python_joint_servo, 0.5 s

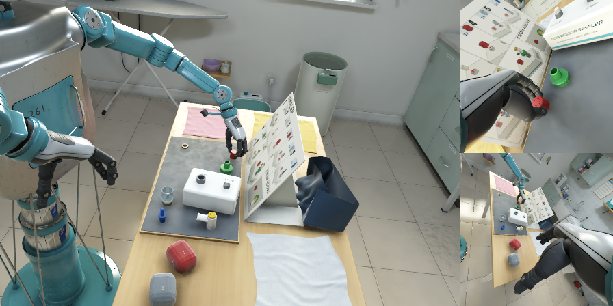R joints 65 55 -28 111 97 -94 -15, 426 -250 407, 0 0 -100, 44 90 0, 96, tips 15 -12 123, 21 106 124, 4 106 125. L joints 36 62 -51 65 101 -35 -44, 489 477 46, 0 0 -100, -91 41 0, 22, tips 15 -29 124, 24 -66 125, 7 -67 126. Torso joints 371. Camera 818 -625 871, -24 77 -59, 92 37 10
right.servo_j([1.142, 0.967, -0.486, 1.930, 1.699, -1.646, -0.256])
right.gripper.move(0.096)
right.move_thumb(0.015, -0.012, 0.123)
right.move_index(0.021, 0.106, 0.124)
right.move_middle(0.004, 0.106, 0.125)
left.servo_j([0.626, 1.075, -0.886, 1.137, 1.755, -0.618, -0.773])
left.gripper.move(0.022)
left.move_thumb(0.015, -0.029, 0.124)
left.move_index(0.024, -0.066, 0.125)
left.move_middle(0.007, -0.067, 0.126)
torso.move(0.371)

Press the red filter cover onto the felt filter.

left.servo_j([0.707, 1.131, -0.934, 1.356, 1.568, -0.658, -0.496])
left.gripper.move(0.007)
left.move_thumb(0.016, -0.044, 0.120)
left.move_index(0.023, -0.061, 0.123)
left.move_middle(0.006, -0.058, 0.123)
